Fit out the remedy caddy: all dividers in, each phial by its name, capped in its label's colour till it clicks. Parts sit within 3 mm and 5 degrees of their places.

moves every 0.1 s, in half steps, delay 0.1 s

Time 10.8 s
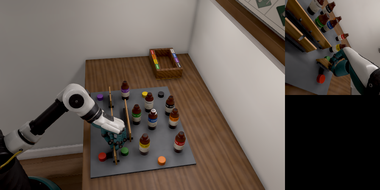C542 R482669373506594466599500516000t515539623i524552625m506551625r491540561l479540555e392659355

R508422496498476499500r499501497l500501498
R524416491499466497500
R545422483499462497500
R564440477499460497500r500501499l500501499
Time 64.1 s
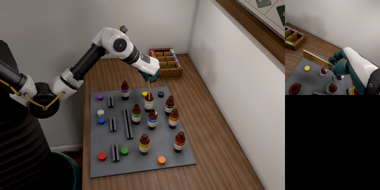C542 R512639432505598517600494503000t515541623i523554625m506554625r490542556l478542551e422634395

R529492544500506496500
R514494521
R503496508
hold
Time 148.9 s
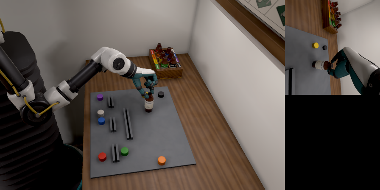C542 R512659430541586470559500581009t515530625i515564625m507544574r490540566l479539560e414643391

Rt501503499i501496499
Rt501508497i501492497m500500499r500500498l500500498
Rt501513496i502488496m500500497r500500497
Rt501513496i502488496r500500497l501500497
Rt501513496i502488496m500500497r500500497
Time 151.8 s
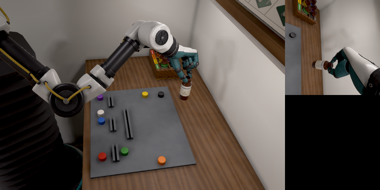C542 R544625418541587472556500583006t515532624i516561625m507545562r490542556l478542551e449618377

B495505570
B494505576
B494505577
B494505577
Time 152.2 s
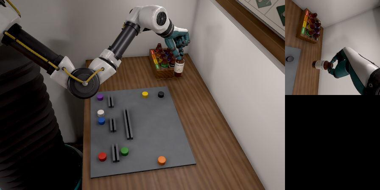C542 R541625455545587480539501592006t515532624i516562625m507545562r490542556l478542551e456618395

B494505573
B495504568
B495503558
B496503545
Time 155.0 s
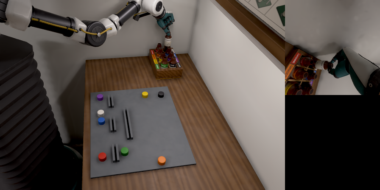C542 R538642531549587494511500599006t515532624i516562625m507545562r490542556l478542551e453609460

hold
R497504496503500499500
R496514494
R496524495
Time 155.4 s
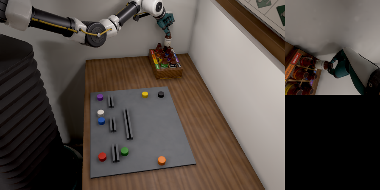C542 R538643530550587495511500599006t515532624i516562625m507545562r490542556l478542551e452609459

R496526498
R496540500
R496550498501500498500
R496548498
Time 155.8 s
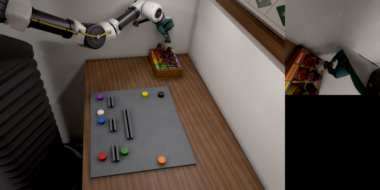C542 R538650530550587495511499599006t515532624i516562625m507545562r490542556l478542551e452611459

R496534498
R496520500
R494512499
R496504498
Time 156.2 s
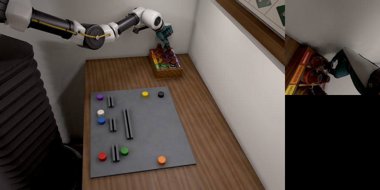C542 R538658530550586496511499599006t515532624i516562625m507545562r490542556l478542551e451612459

R496498498
hold
R496498498
hold
Rt501506498i501493498
R496496498t501500500i500500501
R496494498t500498500i500502500
Rt500496500i500504500
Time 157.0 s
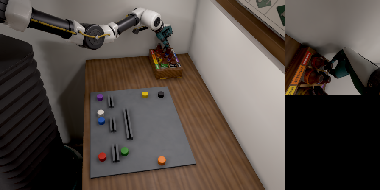C542 R538658530550586496511499599008t515531624i515563626m507545562r490542556l478542551e450612459

R499484497t500490500i500510499m500500502r500499502l500499501
R496470498t500485500i500516499m500499507r500497503l501497503
R488460487500504500500t500489500i500512500m499499508r500499506l501498505
R471458465500512500500t500494500i500506500m499499507r500500504l500499503
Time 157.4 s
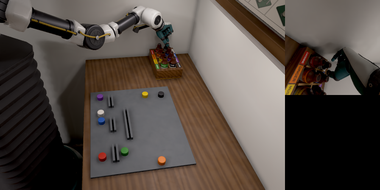C542 R538655530550586496511499599026t515519624i515576625m507544567r490540559l479539553e451612459

R453468438500522500500m500499505r500499503l500500502
R439482417500528500500r500500502l501499502
R432494405500532500500m500500502r500500502l501500502
R429500401499532502500r500500502
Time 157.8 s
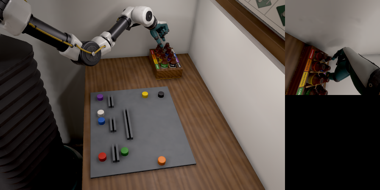C542 R529650517549586489525498597031t515515624i515579625m507543573r491540563l479538557e448623446

R431502402499532502500r500500502l500500502
R429504401497534501500
R430504404497534501500r499501501
R430504404497534501500l500501501
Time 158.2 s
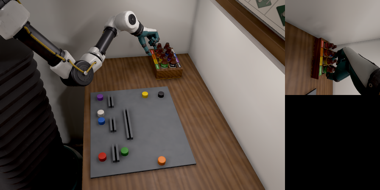C542 R516651498545587478546499589031t515515624i515579625m506543574r490540565l479538559e443633426

R429504401499534502500r500500501
R431504402500532500500
R431504402498532499500
R431504402497534501500
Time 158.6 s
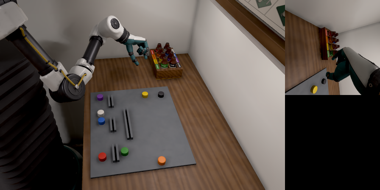C542 R502652478539587469563498577031t515515624i515579625m506543574r490540566l479539560e438636408

R429504401499534502500
R432504405499532502500
R430506404497532501500
R431504402497534501500
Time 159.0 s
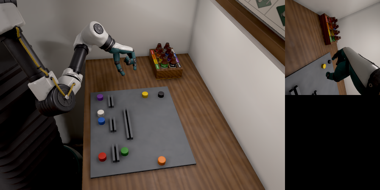C542 R488653459531587462579499562031t515515624i515579625m506543574r490540566l479539560e433634391

R433506403497534501500
R433508403497534501500
R432514405497534501500
R433524407499534502500
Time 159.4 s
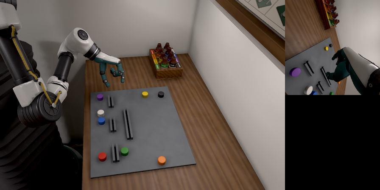C542 R475655439522587455590499543031t515515624i515579625m506543574r490540566l479539560e427629376

R440540415499532502500
R451558432499530502500
R466564453497526501500
R480556478497518501500
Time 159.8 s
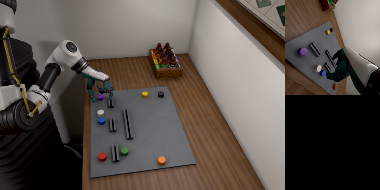C542 R464664423511587452597500523031t515515624i515579625m506543574r490540566l479539560e414625364

R492538494498512499500
R499520502
hold
R498498504
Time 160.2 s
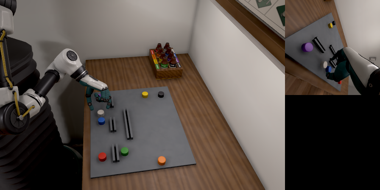C542 R462671421508587450599500515031t515515624i515579625m506543574r490540566l479539560e406629366

hold
R496498503t500505500i499496500
R497514505
R498530508t500505500i500495500
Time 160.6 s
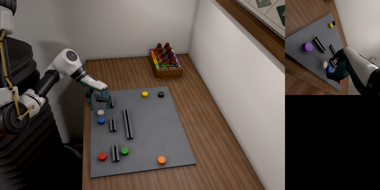C542 R462671421508587451599500516028t515517624i515577625m506543574r490540566l479539560e405629366

R498536508t500504500i500495500
R499530506t500504500
R498518504t500504500i500496500
Rt500504500i500496500
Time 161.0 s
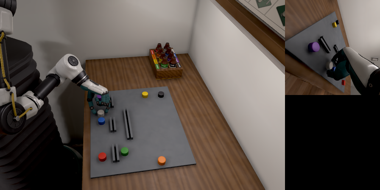C542 R462677422508586450599500516020t515523624i515572625m506543574r490540566l479539560e401631369

Rt500504500i500496500
Rt500504500i500496500
Rt500504500i500496500
Rt500502500i500498500
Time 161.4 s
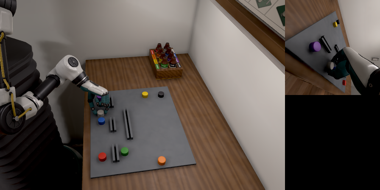C542 R462678422508587451599500516013t515527625i515568625m506543574r490540566l479539560e401631369

Rt500504499i500495499r500500499l500500499
Rt501510497i502490497m500500497r500500497l500500497
Rt501514496i502486496l501500497
Rm500500497r500500497
Rt501513496m500500497r500500497l501501498
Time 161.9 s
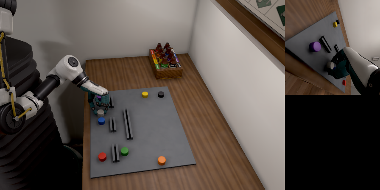C542 R462678422508587451599500516011t515529624i516566625m506543572r490540564l479539557e401631369

Rm500500497r500500497l500500498
Rm500500497r500500497l500500498
R500498504m500500497r500500497l500500498
hold
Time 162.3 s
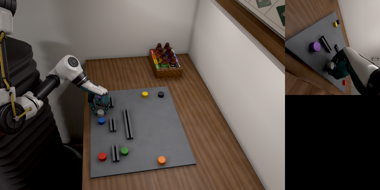C542 R462678422508587451599500516011t515529624i515566625m506544568r490540560l479540555e401631369

Rt501513497m500500497r500501498l500501498
hold
hold
R500476504500496500500m500501498r499501499l500501499
R501450507500492500500
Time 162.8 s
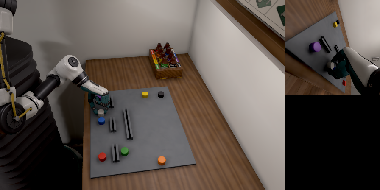C542 R462678422508587451599500516011t515529624i515566625m507544564r491541558l479541552e401631369

R510424521500484500500
R521416538500478500500m500501500r500501499l500500499
R537420559500474500500
R550434577499474502500
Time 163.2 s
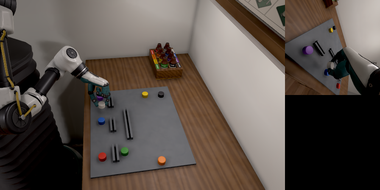C542 R464666425513587452597500525011t515529624i515566625m506545562r490542557l478542551e409629367

R557452590499474502500
R561466596500472500500
R561478596501472498500
R561486596501472498500
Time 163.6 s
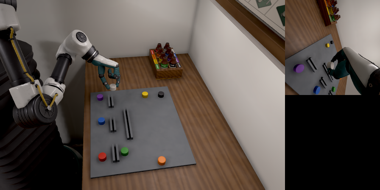C542 R476656441520587455591501542012t515529624i515566625m506545563r490542556l478542551e424631378

R562490599501472498500
R563490600500472500500
R564492598500470500500
R564490598501470498500
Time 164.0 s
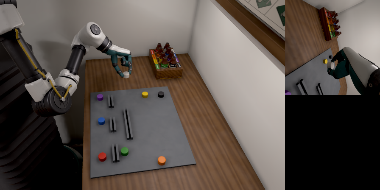C542 R488654460529587459581501558012t515529624i515566625m506545563r490542556l478542551e430636394

R563492597501472498500
R563490597501472498500
R562492595503472499500
R563492595503472499500
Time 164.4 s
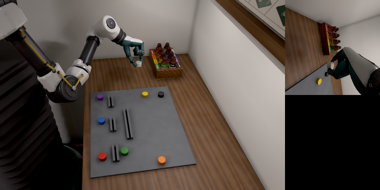C542 R502653479536586465569501573012t515529624i515566625m506545563r490542556l478542551e435638412

R563492595503472499500
R563490595501472498500
R562490595501472498500
R562492595500472500500
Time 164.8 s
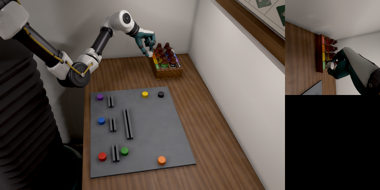C542 R515651498542587473554500584012t515529624i515566625m506545563r490542556l478542551e440634429

R563492595502470501500
R563490593503470499500
R559490586503472499500
R550492577501476498500
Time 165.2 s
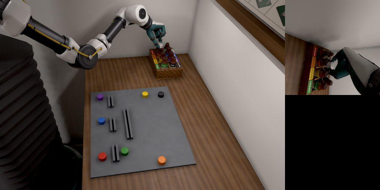C542 R528650517546587481537501593012t515529624i515566625m506545563r490542556l478542551e445625447

R537494559501482498500
R524494541501488498500
R511496519
R502496505
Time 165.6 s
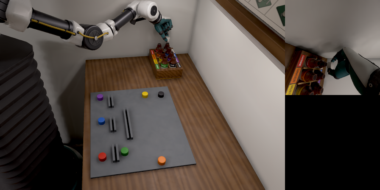C542 R537649530548587488524500597012t515529624i515566625m506545563r490542556l478542551e449612461

hold
hold
hold
hold
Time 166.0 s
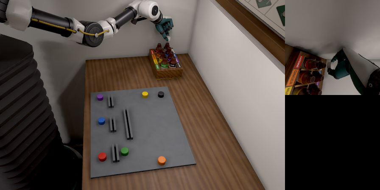C542 R537649531548587488524500597012t515529624i515566625m506545563r490542556l478542551e449611462

R496496495
hold
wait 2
R497508496502498501500
R497520496504498502500
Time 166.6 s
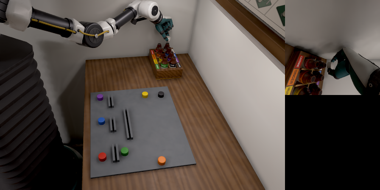C542 R537649531548587488524500597012t515529624i515566625m506545563r490542556l478542551e449611462

R498526495503500504500
R499520497504500502500
R498512499502500501500
R496512498
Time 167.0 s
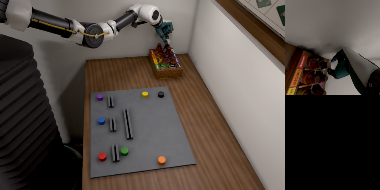C542 R538654530547588490523499597012t515529624i515566625m506545563r490542556l478542551e449611461

R496512500
R496512500
R496506500
R495502497
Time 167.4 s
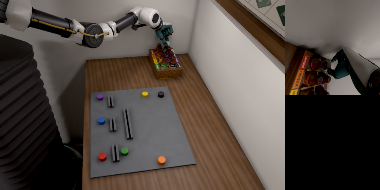C542 R538656530547588490523498597012t515529624i515566625m506545563r490542556l478542551e449611461

hold
Rt503513497r500501499
hold
R496500498t502507499i501494499
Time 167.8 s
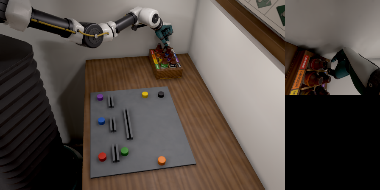C542 R538657530547588491523498597012t514529624i515566625m506545563r490542556l478542551e449611461

R496498498t499500500i500501500r500499501
R496496498t500498500i500502500
R496492498t500496500i500504500
R496482498498500499500t500496500i500504500
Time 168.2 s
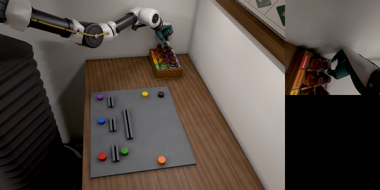C542 R538657530547588490523498597015t514527624i515568625m506545563r490542556l478542551e449611461

R496468498497500496500t500495500m500499502r500500501l500499501
R495466488497500501500m500499505r500499504
R494472472501500512500t501498500m500500506l500499504
R494484463504500522500t501499500m500500506r500499507l501499503
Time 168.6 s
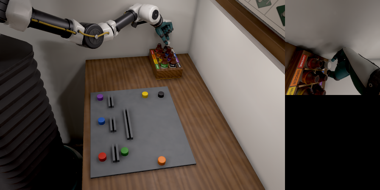C542 R537652529547588489523500597021t514522624i515572625m506544566r490541559l478541552e449612461

R497490467506500528500i500501500m500500505l501499506
R498498479506500523500m500500502r500500504l501499504
R498502490m500500502r500500502l500500504
R496508498500500504500l500500502
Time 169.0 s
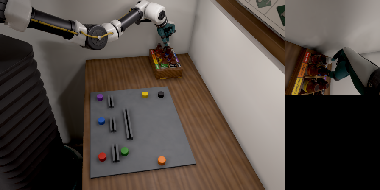C542 R537652524532594493523500597022t515521624i515573625m507544571r490540565l479539558e454610456

R495512502497500501500m500500502
R495520502495500502500
R494528499492500503500m500500501
R495532497i501502501
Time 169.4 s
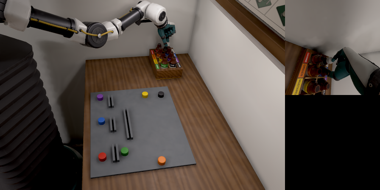C542 R537653525532594492523501597021t515521624i514571624m507544573r490540566l478539559e454609457

Ri501503502
R494532495494500504500
Ri501504502
R494530495i501505502
R494528495t500494500i502512502
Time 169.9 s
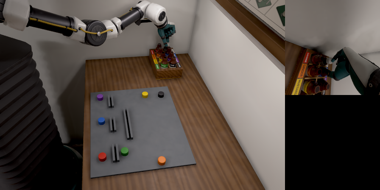C542 R537653525532594492523501597020t515521624i514569625m507544573r490540566l478539559e454608459

R494512495496500503500i502514502
R493494492501500503500i502515501
R489482490501506503500i502513500
R482470486501512503500i502509500
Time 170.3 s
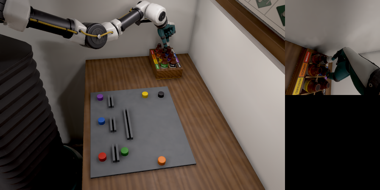C542 R537652524532595493523500597032t515516624i516582626m507544574r490540566l478539559e454609457

R464472470500522504500i499497500
R445484449502530505500i498493500
R434500435504538506500
R434508432504540506500
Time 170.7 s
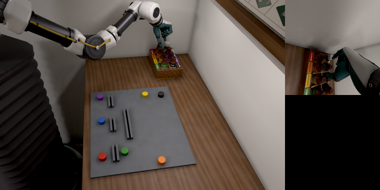C542 R529649517527596489539500592032t515515624i515581626m507544574r490540566l478539559e452618449

R435514433503540508500i500499499
R434516435503540508500
R434516435504540506500
R433514434504542506500
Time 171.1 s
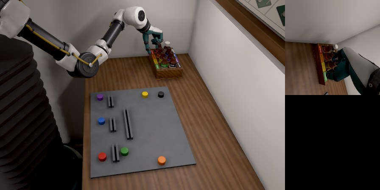C542 R517652504519597485562500578031t515515624i515579625m507544574r490540566l478539559e447628433

R434514432505542507500
R434514432505540507500
R435516433506540505500
R435514433504540505500
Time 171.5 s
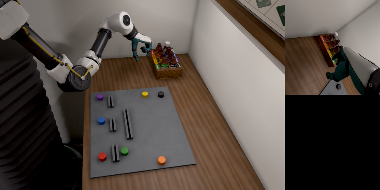C542 R504655491511598485581500559031t515515624i515579625m507544574r490540566l478539559e441634420

R433516434504540505500
R433516434504540505500
R433516434507540504500
R434516432507540504500
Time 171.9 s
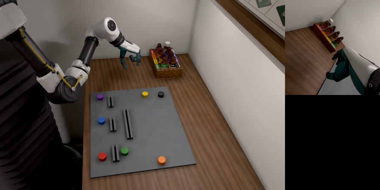C542 R491659478505599487594500535031t515515624i515579625m507544574r490540566l478539559e434638408

R433516434507540504500
R434516435505540503500
R434516435506540501500
R433516434506540501500
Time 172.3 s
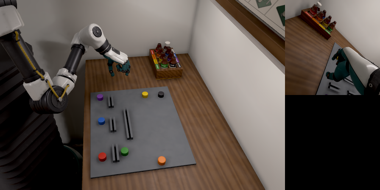C542 R478662465501600492600500508031t515515624i515579625m507544574r490540566l478539559e424640398

R433516434506540501500
R434516437507540499500
R438518441505538498500
R445520449504534500500
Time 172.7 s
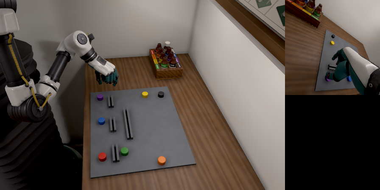C542 R465666452500600498598500481031t515515624i515579625m507544574r490540566l478539559e410641389

R460522464503526499500
R477520479503518499500
R490514493
hold
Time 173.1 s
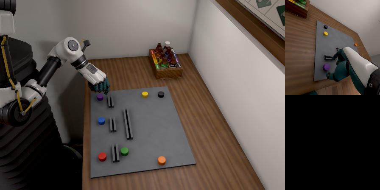C542 R458670445500600500594500465031t515515624i515579625m507544574r490540566l478539559e397641386

hold
R498498504
hold
R498508504t500505500i500495500
R499524506
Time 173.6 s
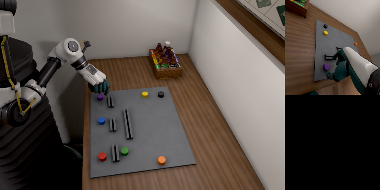C542 R458670445500600500594500465031t515515624i515579625m507544574r490540566l478539559e396641385

R499536506i500495500
R499534506t500504500i500496500
R498524504t500504500i500496500
Rt500504500i500496500
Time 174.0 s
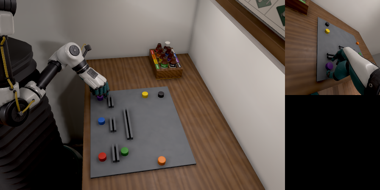C542 R458676445500600500594500465023t515521624i515573625m507544574r490540566l478539559e395641386

Rt500504500i500496500
Rt500504500i500496500
Rt500504500i500496500
Rt500505500i500496500
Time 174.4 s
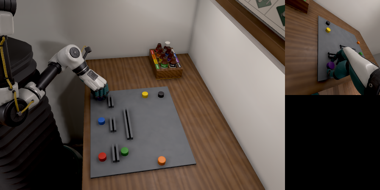C542 R458678445500600500594500465016t515526624i515568625m507544574r490540566l478539559e394641386

Rt500501500i500499500
Rt501505499i501495499r500500499l500500499
Rt501511497i502489497m500500497r500500497l501500497
Rt501514496i502486496
